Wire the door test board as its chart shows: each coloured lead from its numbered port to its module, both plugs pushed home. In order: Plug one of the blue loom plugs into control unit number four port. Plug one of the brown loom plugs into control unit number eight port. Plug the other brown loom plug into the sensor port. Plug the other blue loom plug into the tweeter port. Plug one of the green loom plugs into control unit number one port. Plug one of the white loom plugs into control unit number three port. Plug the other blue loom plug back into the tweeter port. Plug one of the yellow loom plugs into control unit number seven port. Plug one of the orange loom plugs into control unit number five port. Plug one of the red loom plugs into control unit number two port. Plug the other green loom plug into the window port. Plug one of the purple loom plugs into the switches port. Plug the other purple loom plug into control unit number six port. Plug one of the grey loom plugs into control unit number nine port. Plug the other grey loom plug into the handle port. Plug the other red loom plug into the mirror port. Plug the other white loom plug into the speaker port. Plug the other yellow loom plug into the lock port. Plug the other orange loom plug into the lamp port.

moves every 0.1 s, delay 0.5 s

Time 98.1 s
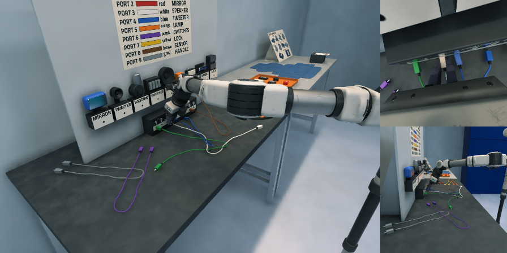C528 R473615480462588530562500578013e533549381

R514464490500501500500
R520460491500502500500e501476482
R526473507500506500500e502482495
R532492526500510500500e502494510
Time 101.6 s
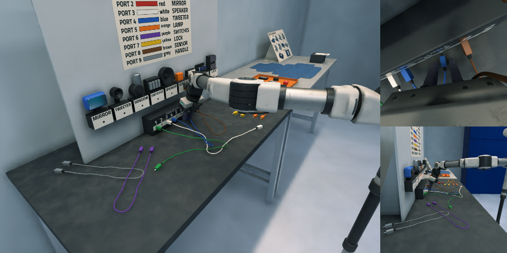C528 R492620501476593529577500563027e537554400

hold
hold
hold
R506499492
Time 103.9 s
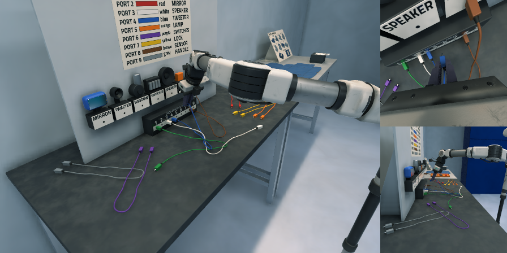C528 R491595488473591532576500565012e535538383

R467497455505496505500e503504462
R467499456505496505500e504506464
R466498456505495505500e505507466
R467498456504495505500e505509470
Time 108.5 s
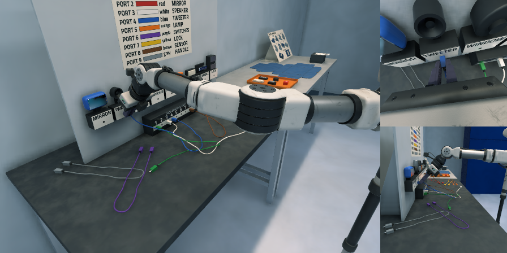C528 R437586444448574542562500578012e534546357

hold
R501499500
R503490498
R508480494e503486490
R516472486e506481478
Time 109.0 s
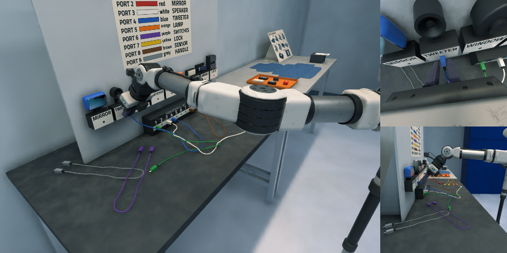C528 R437586444448574542562500578020e534546357

R524471479e509481468
R531479473e513483459
R535489470e517487454
R537496468e519490454
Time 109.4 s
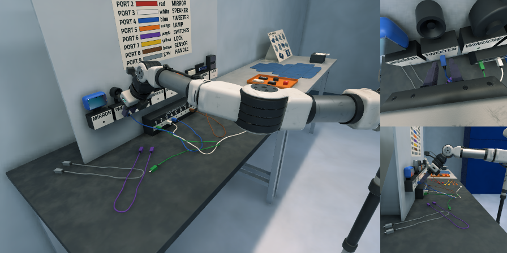C528 R439583443448574542562500578027e535545356

R538499468e521493456
R539501468e523494458
R537501469e524495461
R530500476
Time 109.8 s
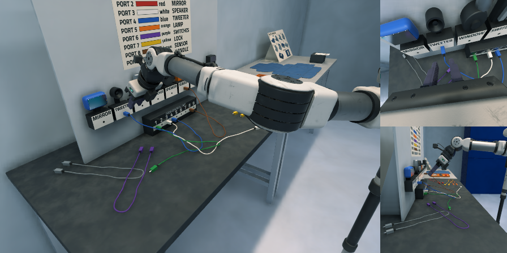C528 R449573434447574541562500578027e539538344

R520500484
R510501492
hold
hold
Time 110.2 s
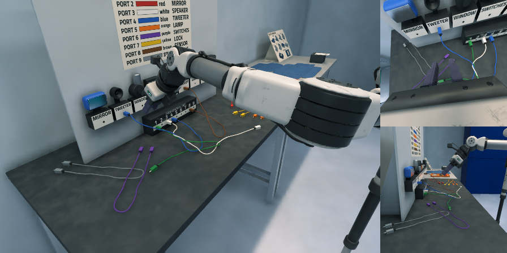C528 R465572421447574542562500578027e548534325

hold
B500498498
B499493492
B498486483
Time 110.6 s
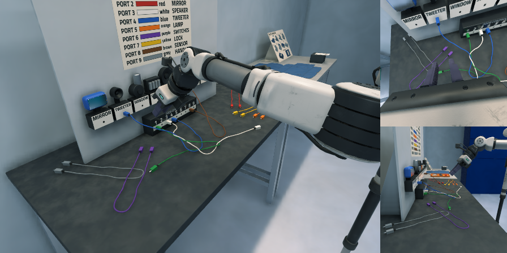C528 R473572416448574542562500578027e555533316

B497479474
B496472466
B495467459
B494463454
B493460450
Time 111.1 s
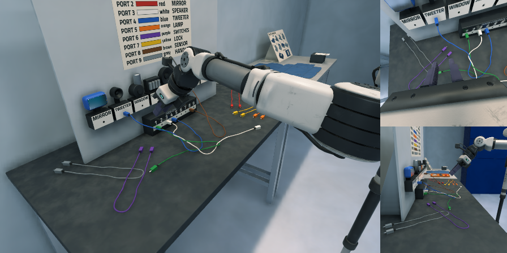C528 R473572418448574542563499578027e555534318

B493458449
B493459449
B494461451
R500500499 B494464455
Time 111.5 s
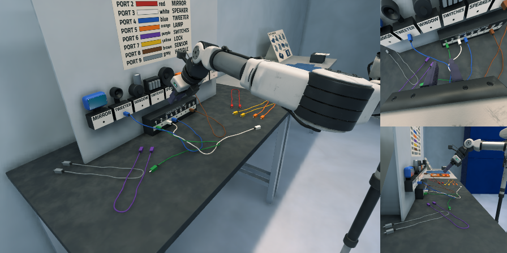C528 R485572447453574547570499572027e557534340

B495468461
B496473468
B497480475
B498488484
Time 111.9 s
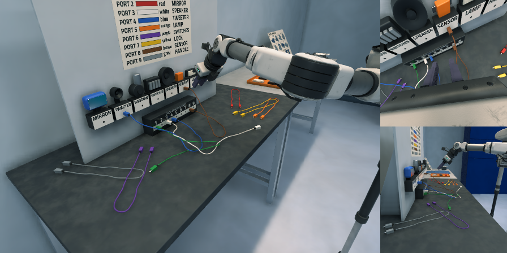C528 R508572490460575553580500561027e564534373

B500495493
hold
hold
hold
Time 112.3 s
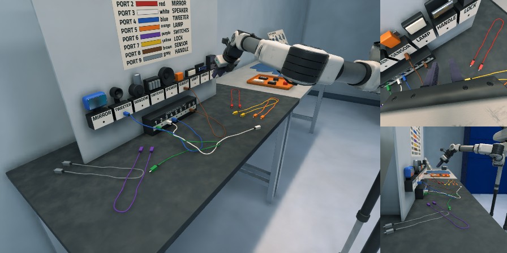C528 R529572518466575557585500552027e573534399

hold
hold
hold
R502505498499492499500
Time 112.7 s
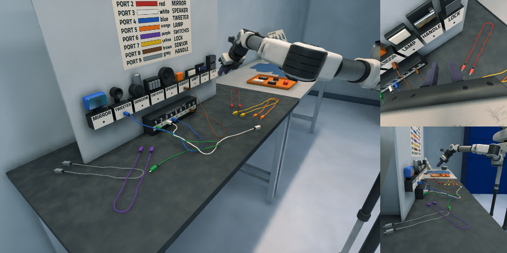C528 R538572528468574558587500549027e575533405

R504510496498483499500
R508517495497473498500
R510522493496466497500
R512524491496462496500e499483534
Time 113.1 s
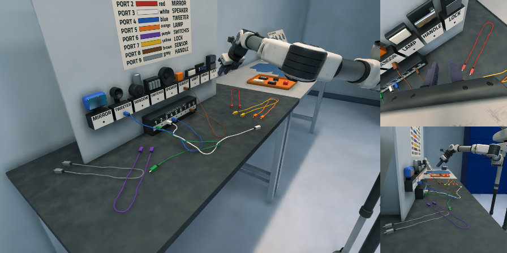C528 R537572528468574559587500548027e575534405

R513524490497461496500e496497537
R514523490497461495500e493512538
R515525491498461494500e493517539
R515525491499461494500e496512538
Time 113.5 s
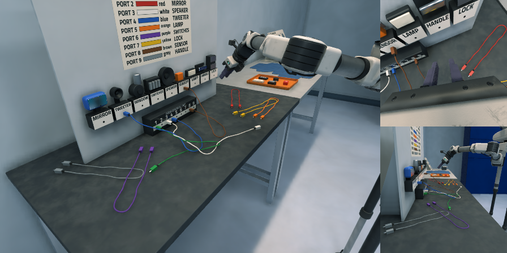C528 R540578526455577546571499571027e576530408

R517524491499462495500e499508537
R516522491500464495500e501505532
R515521492501467495500e501507526
R513520494501471496500e500512520
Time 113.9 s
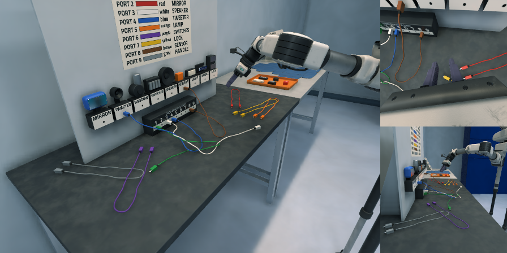C528 R544586523444581518530499595027e574528422

R512519496501476496500e499516515
R509518497501483497500e499513510
R505516498501490499500
R502512499500495500500
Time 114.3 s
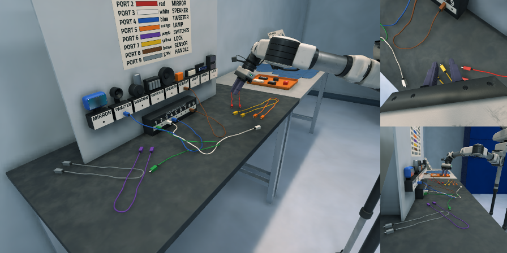C528 R552597519451586485471500596027e572532437

R501508500
R500505500
hold
hold
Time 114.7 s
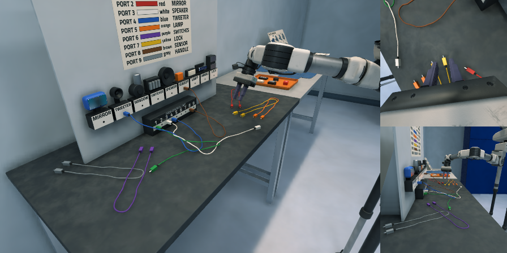C528 R556605517461588473443500582027e572538443

hold
hold
R499513499
R499525498
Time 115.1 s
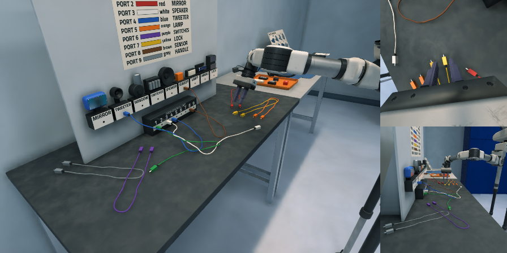C528 R556608517462588472441500581027e572540444

R499528499
R499522500e499511500
R500517500e500505502
R500513500e500504501
R500508500
R500504500
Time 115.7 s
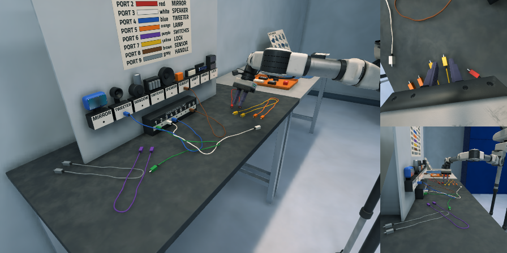C528 R556611517462588472441500581027e571543444

R500501500
hold
hold
R500500500500500500473
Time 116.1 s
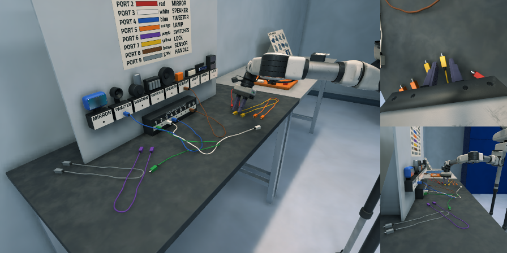C528 R556620517462588472441500581027e571546445

hold
hold
hold
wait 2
R500495500
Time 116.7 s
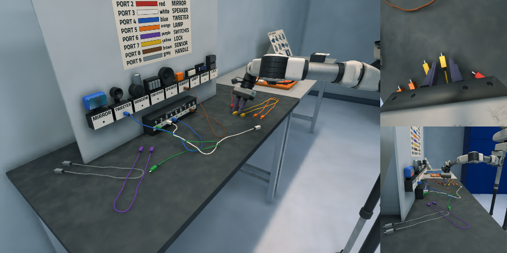C528 R556622517462588472441500581027e571547445

R500485500
R500476500
R500470500
R500475500e501486496
R500486499e501490498
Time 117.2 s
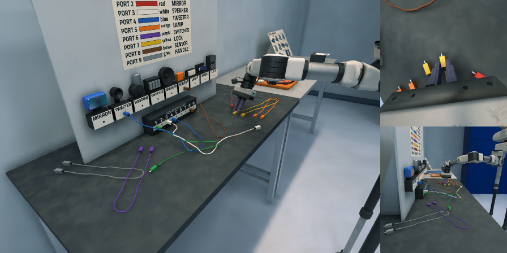C528 R556622517462588472441500581012e571547445

hold
hold
hold
R491494489500510500500
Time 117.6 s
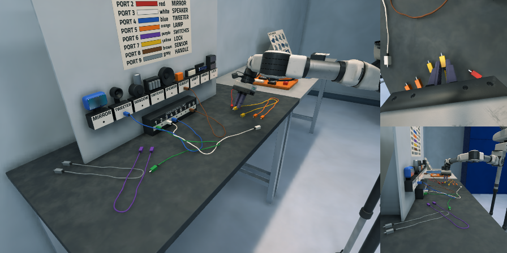C528 R556613517462588472441500581012e571543444

R481487477500521500500
R469482465501531500500e499481436
R462481460501536500500e505480426
R456483460500538500500e510487423
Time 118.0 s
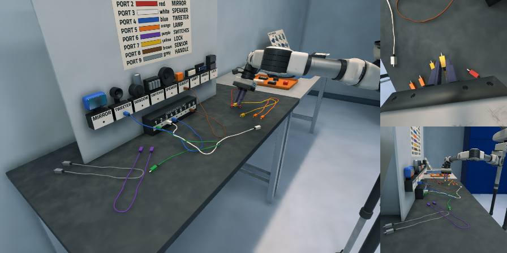C528 R556610516462588472441500581012e572541444

R453487462500538500500e514496428
R450491465500537500500e515505438
R448493469500537500500e515510448
R445497482500537500500e507518471
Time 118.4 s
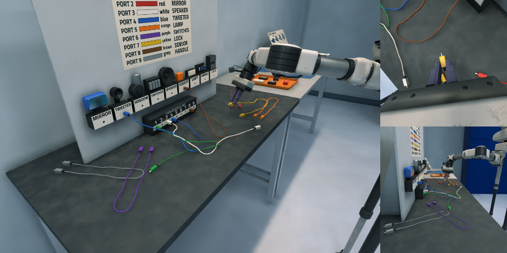C528 R547604506455588486470500595012e571536429

R443501498500534501500e498523494
R450509516500524501500e489523518
R461516528500513501500e485521533
R475522532500506500500e486519536
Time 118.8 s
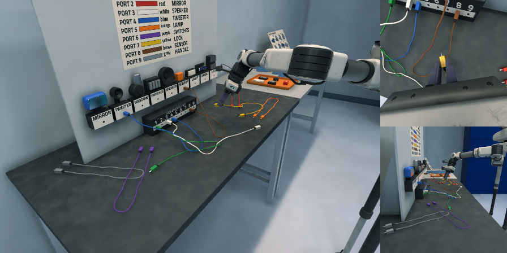C528 R528599490455588511523500597012e577534400

R485526528
R491524520
R496520513
R498515507
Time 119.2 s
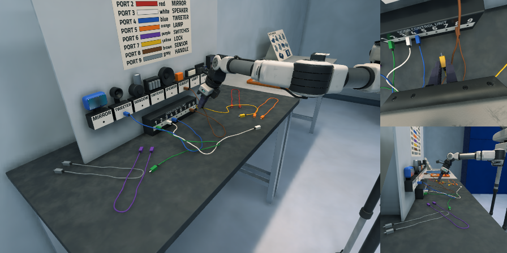C528 R506601491463588529560499580012e577542395

R499510504
R500505502
hold
R500501500
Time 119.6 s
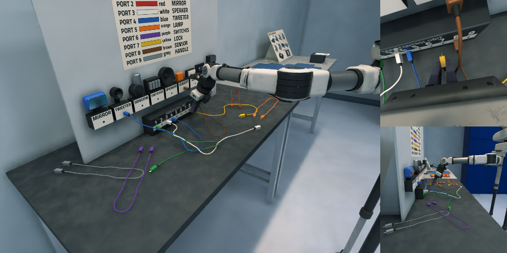C528 R499610500464588530563499578012e572549407

hold
hold
hold
R498501504
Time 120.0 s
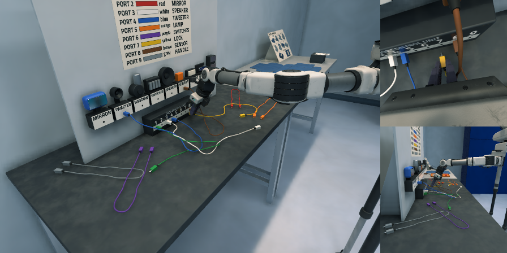C528 R499614502464588530562500578012e572552410

R495502509
R494502510500500501500
R494500507
R493499505
R493499506e499498510
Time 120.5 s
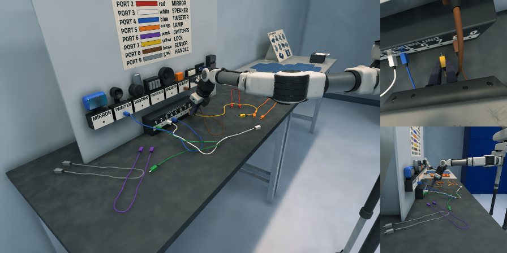C528 R499614502464588530562500578012e572552410

R493500506
R493501505
R493501506
R492501506
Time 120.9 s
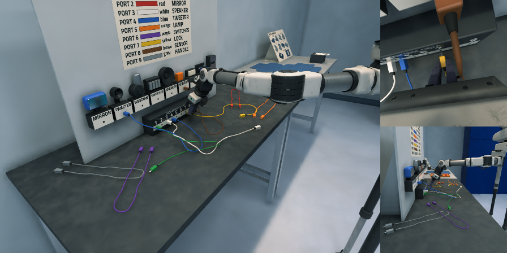C528 R497615505463588530562500578012e571553414

R494501505
hold
hold
R498500501
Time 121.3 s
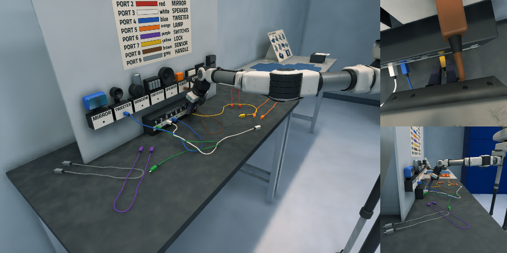C528 R494614507464588529563500578012e570553417

R501500499
R502500499
R502500499
hold
hold
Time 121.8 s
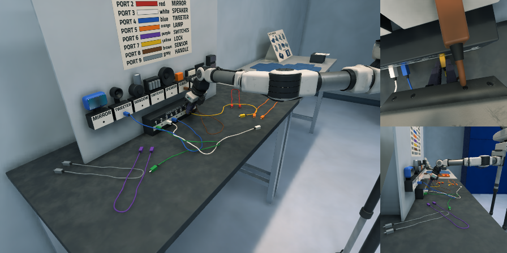C528 R494614507464589529563500578012e570553419

R502500499499500499515
hold
hold
hold
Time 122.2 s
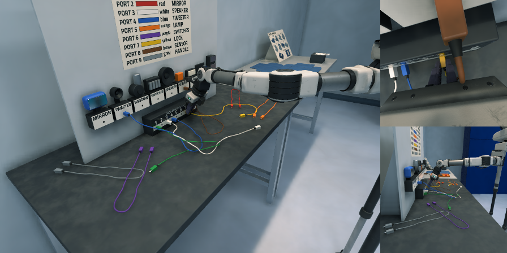C528 R494614507462588530562500578012e570554417

hold
hold
R502494498
R505483494
R510470486500499500500e504481480
